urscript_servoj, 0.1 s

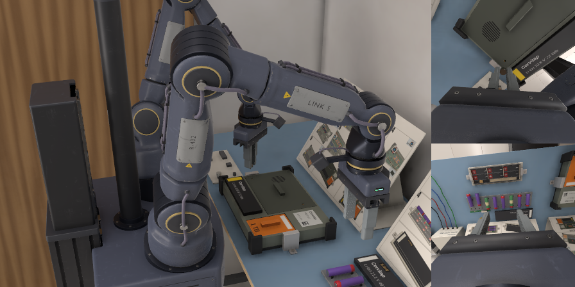R joints 8 4 -4 105 -21 68 -4, 376 -342 242, 0 0 -100, 0 100 0, 60. L joints -19 21 -18 129 -26 34 155, 335 202 96, 0 1 -100, -75 -66 0, 14. Torso joints 538. Base. Camera -84 -1099 845, 21 87 -45, 97 -25 -3
servoj([0.1339, 0.0749, -0.0721, 1.8344, -0.3623, 1.1790, -0.0768]) # right
rq_move(116) # right
servoj([-0.3352, 0.3701, -0.3105, 2.2566, -0.4466, 0.5975, 2.7110]) # left
rq_move(222) # left
set_torso([0.538])
set_base([0.000, 0.000, 0.0000])

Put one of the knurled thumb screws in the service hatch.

servoj([0.1343, 0.0734, -0.0724, 1.8357, -0.3614, 1.1789, -0.0779]) # right
servoj([-0.3420, 0.4521, -0.3196, 2.2606, -0.4433, 0.5103, 2.7601]) # left
rq_move(255) # left
set_base([0.000, 0.000, 0.0002])
